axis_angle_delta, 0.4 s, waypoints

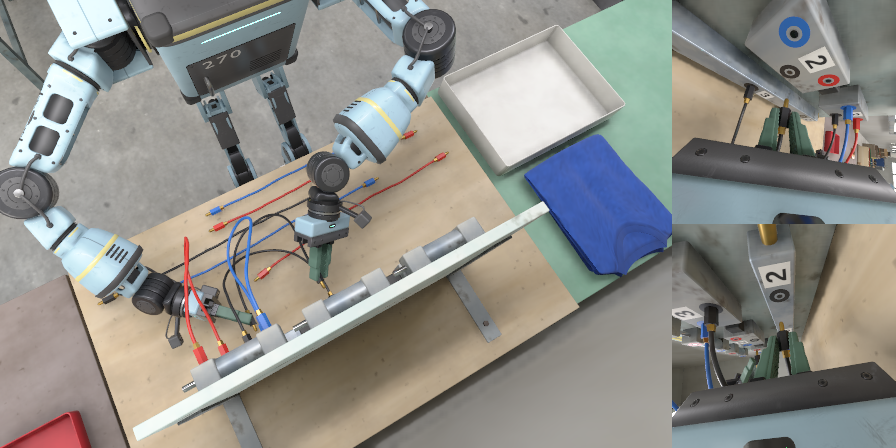R 636 -258 930, 68 73 -6, 1 -8 -100, 15. L 636 -79 1024, 69 -45 -57, 2 -77 64, 15. Base. Camera 783 -145 1853, -26 17 -95, 47 88 3

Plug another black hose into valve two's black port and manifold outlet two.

right position: 2.6 -1.0 -0.2; rotation: 0.06 -0.70 0.71 0.7; gripper: 0.0
left position: 2.7 1.1 0.7; rotation: 0.04 -0.45 -0.89 1.1; gripper: 0.0
base: 0.0 0.0 0.0
